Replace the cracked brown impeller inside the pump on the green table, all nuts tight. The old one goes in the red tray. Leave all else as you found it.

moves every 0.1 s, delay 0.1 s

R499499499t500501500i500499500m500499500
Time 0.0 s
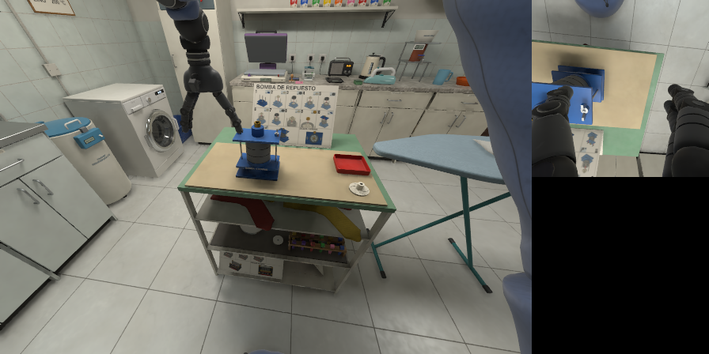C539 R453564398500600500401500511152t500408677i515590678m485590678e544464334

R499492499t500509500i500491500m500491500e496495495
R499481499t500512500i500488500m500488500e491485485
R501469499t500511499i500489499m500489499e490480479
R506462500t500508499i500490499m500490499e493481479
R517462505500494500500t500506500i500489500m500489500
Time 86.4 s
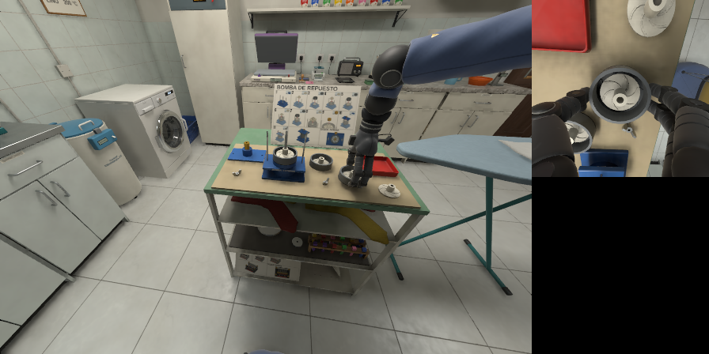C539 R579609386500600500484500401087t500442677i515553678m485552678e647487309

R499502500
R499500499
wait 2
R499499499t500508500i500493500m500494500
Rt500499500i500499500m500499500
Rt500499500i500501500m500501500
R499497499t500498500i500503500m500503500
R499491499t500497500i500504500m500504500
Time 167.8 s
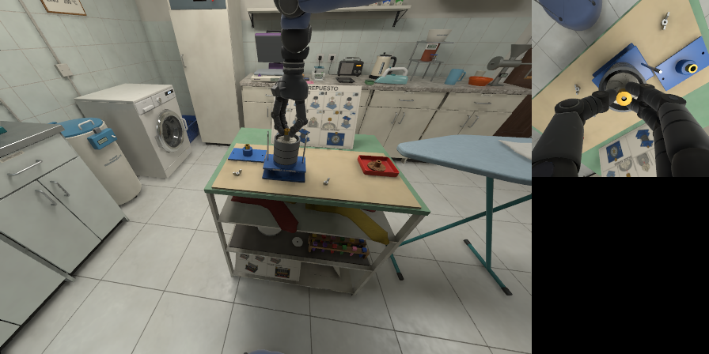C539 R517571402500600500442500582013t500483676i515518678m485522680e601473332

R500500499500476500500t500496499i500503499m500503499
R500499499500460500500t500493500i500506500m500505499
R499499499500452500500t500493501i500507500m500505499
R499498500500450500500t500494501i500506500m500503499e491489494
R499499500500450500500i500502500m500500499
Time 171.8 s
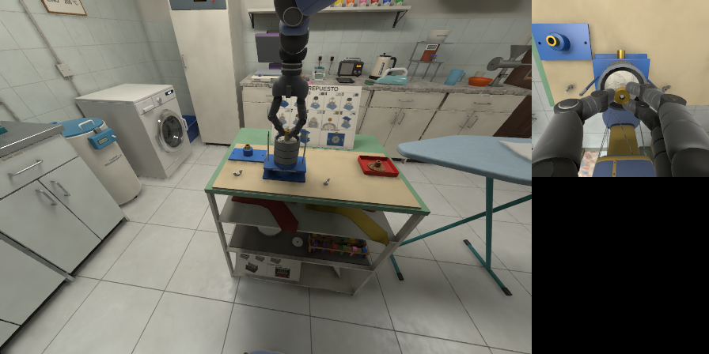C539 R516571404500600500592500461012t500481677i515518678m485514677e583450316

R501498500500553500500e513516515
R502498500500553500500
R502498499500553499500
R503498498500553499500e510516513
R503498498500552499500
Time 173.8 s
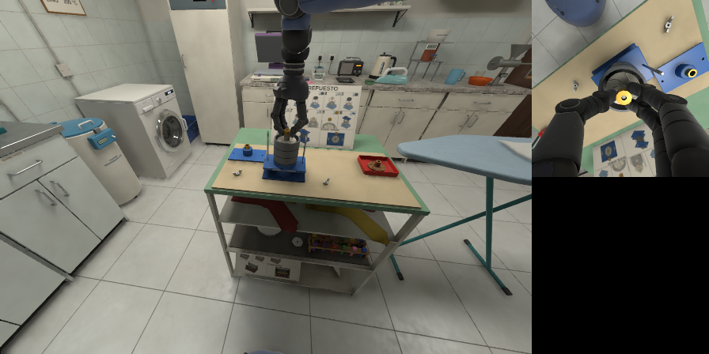C539 R518571403500600500438500578013t500484676i515520678m485519679e601473332

R500499499499489500500t500497500i500502500m500502500
R499499500499469500500t500496500i500503500m500503500
R499499500500457500500t500492500i500506500m500506500
R499499500500451500500t500493500m500506499e494490494
R499498500500450500500t500495500i500503500
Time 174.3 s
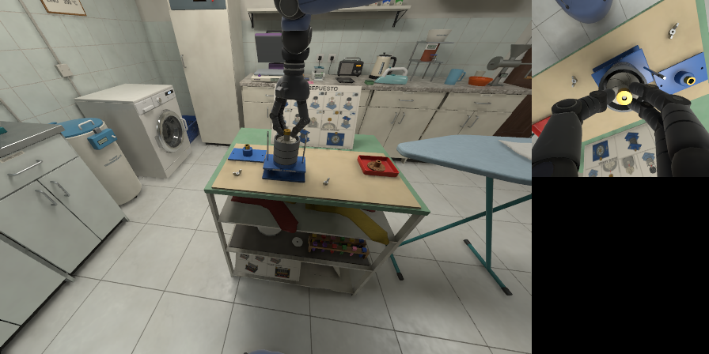C539 R518571403500600499412500547026t500477676i515526678m485525679e599470330

R499498500500450500500t500497500i500499499m500500499e491488493
R498498501500450500500i500498500
R498499501500450500500m500498500e491488493
R498499500500450500500
R498498500500450501500e491488491
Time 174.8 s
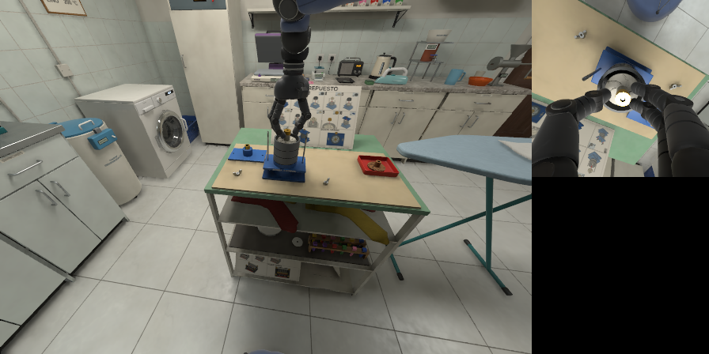C539 R518571404501600499409500458030t500473676i515526678m485526678e594463326

R498499500500449501500
R498498500500449500500
R498499499500448500500e487486491
R497499500500448500500
R497499499500448500500
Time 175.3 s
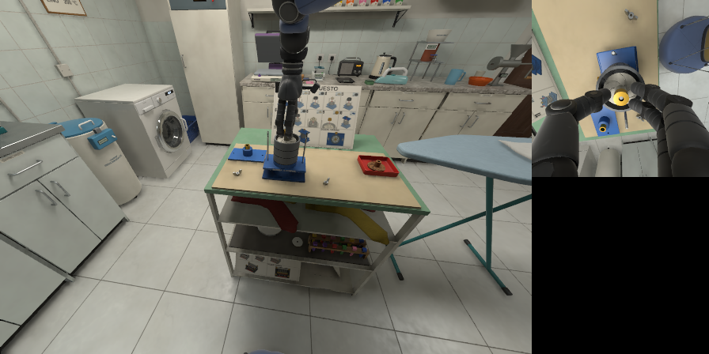C539 R518571404501600499482499402030t500473676i515526678m485526678e587455321

R497498499500448501500e487487489
R498498499500448501500
R498498498501447501500
R498499498501446500500e484488488
R499499498500446500500
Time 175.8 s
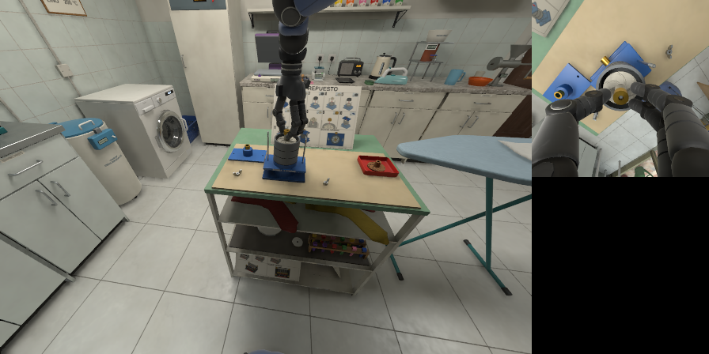C539 R517571404500600500571500430030t500473676i515526678m485526678e579448314

R498499498500446500500
R498499498500446501500t500502500i500497500m500498500e481488489
R499498498500445500500i500498500m500499500
R499498498500445500500t500501500i500498500
R499499498500448500500t500504500i500495500m500496500
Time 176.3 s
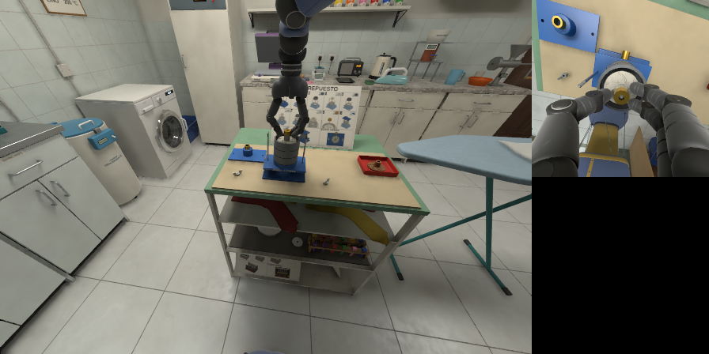C539 R517571403501600500597499523027t500474676i515524678m485525678e568440306

R500499498499450500500t500504500i500495500e493498497
R500498498500455501500t500504500i500494500m500496500e501501501
R500499499500473501500t500504500i500499499m500496500
R499499499500491500500t500504500i500500499m500496500
R498499499t500499500m500496500
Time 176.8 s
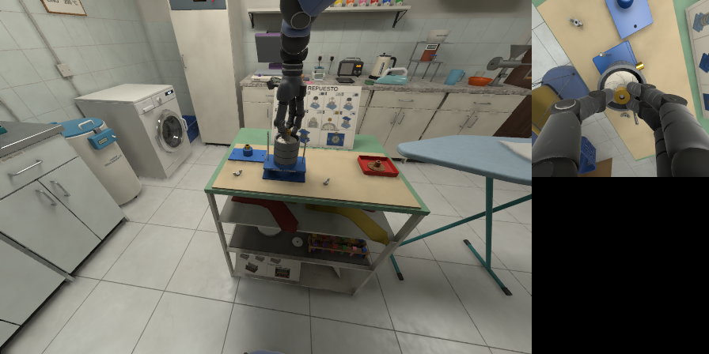C539 R517571403500600500559500581018t500479677i515520678m485519678e565439304

Rm500496500
R499499499500505500500t500504498i500497499m500498499
R499499499500525500500t500510497i500494498m500495498
R498499500500545500500t500507498i500495499m500497498
R498498501501554500500t500506499i500495499m500497499
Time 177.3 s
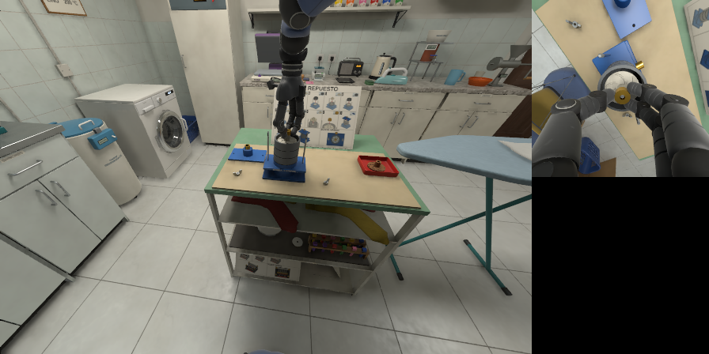C539 R517571403500600500576500564014t500481676i515519677m485516677e570441307

R499498500501556499500t500507497i500494498m500495498
R499498500500555499500t500509497
R499499500500553500500t500511496i500493498m500494498
R500498500500553500500t500512495e526524523
R501498500500553500500
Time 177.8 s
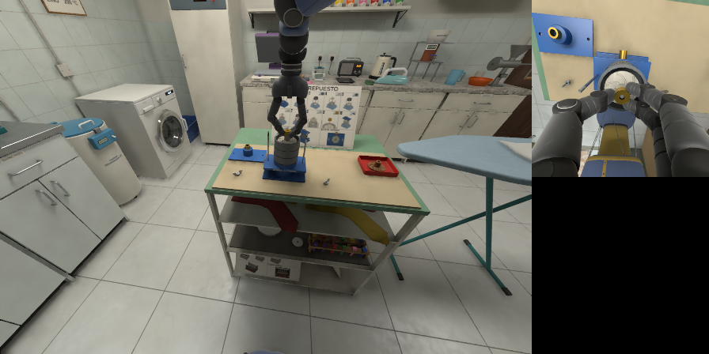C539 R517571404500600500595500470012t500481676i515517677m485515677e583450316

R501499500500553499500i500493497
R501498499500553499500
R501498499500552499500
R502498499500552499500
R502498499500551499500e509515512
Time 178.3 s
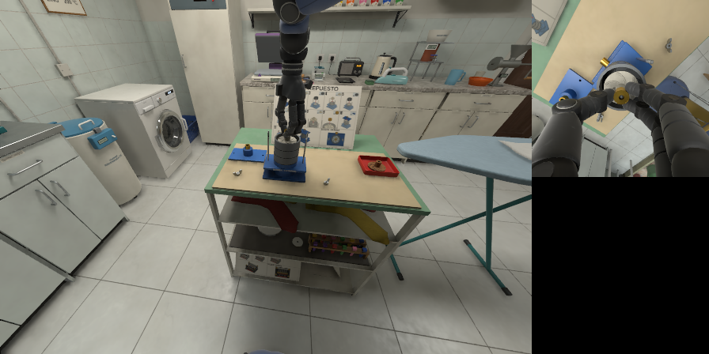C539 R517571404500600500528500404012t500481676i515517677m485515677e592459323

R502498498500547499500
R502499498500545499500e503507506
R502499497500545500500
R502498497500547500500e507510508
R502498496499549499500
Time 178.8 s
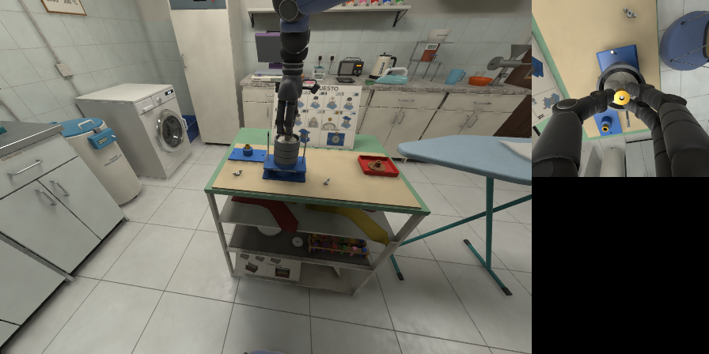C539 R518571404500600500445500417012t500481676i515516677m485516677e596465327

R501499496499550499500
R501499496500550499500e507514509
R501499495500550499500i500495498m500491497e506512508
R500499495500550499500e506513509
R499499496500550499500e506514509
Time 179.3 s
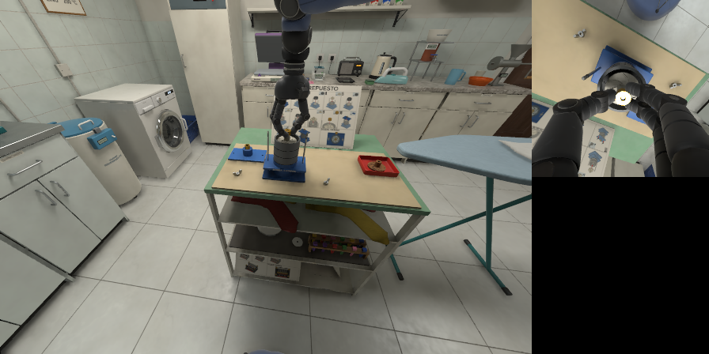C539 R518571403500600500400500494012t500483675i515517677m485519678e600471331

R499499496500549500500e504513509
R499499496499548500500e502509506
R499499497499546499500t500508497i500493498m500488496e499505504
R499499498500544499500e498502502
R498499498500545499500e496495498
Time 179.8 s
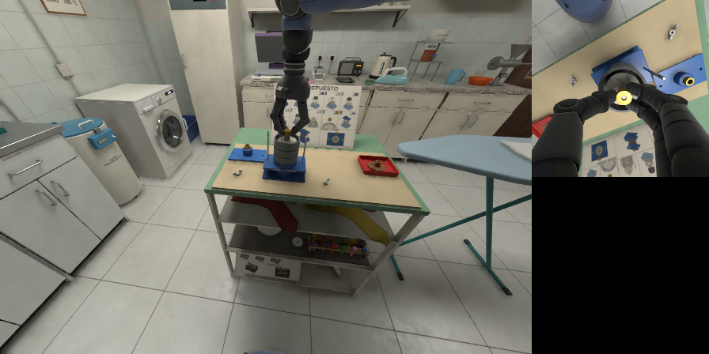C539 R518571403500600500432500574012t500484675i515518677m485520678e602474333

R499499498500546500500
R499499498500546500500e501506505
R500500499500531500500m500485495
R502499499500513499500
Ri500498499
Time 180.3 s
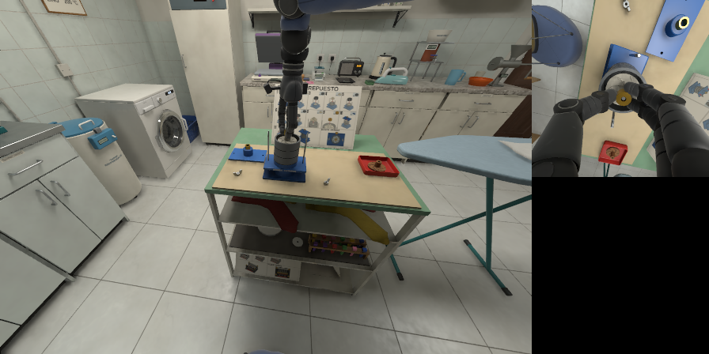C539 R517571403499600500494500600011t500484675i515514676m485522679e602475334

hold
Rt500507497i500497499m500490497
Rt500503499i500499499m500496499e498498499
R503498499t500499500i500501500m500501500e497494497
Rt500498500i500502500m500501500e497495497
R503497499t500496500i500503500m500502500
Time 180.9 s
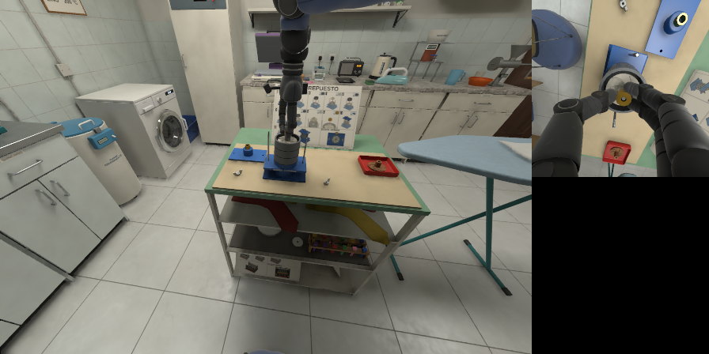C539 R517571402500600500494500600015t500482675i515515677m485524679e601473333

R503493500e497495497
R503487500e494488493
R503479499i500501499e490479486
R499475498500498500500t500497500i500501498m500501499e485474483
R492472502500482500500t500487501i500512500m500509500e478474484
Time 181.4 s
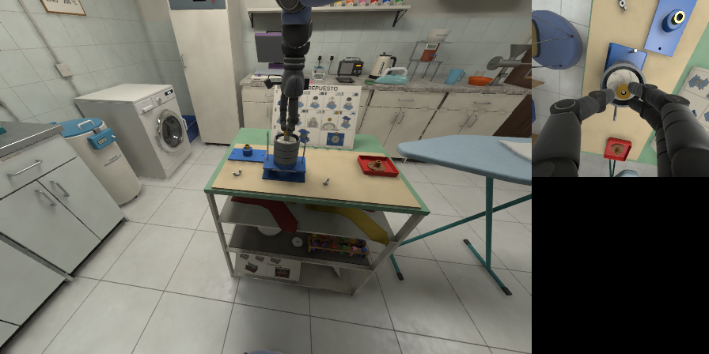C539 R518565402500600500495500600021t500479676i515520677m485525679e597465327

R487473507500464500500t500481501i500519501m500515499e471475486
R481484513500455500500m500512500e463479491
R476496517500454500500i500509501e460486498
R470506521500454500500t500497500m500502500e457495507
R465512525501454501500e455501512
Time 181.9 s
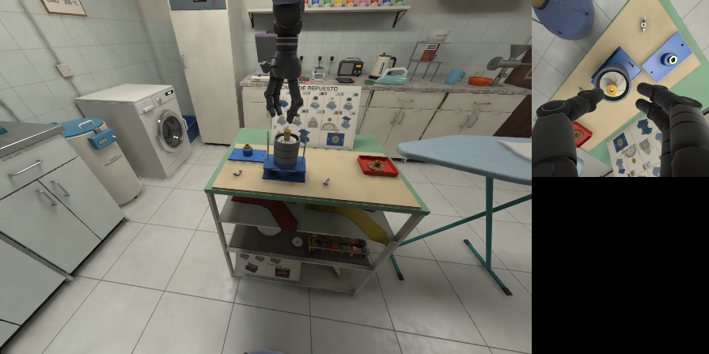C539 R509558409500600499433501574055t500460676i515538678m485539678e577455324

R461516529501453501500t500499500i500501500e451505514
R458517530501454501500e446509516
R457520531501453501500e445513516
R458523530501454501500
R462530528502453501500
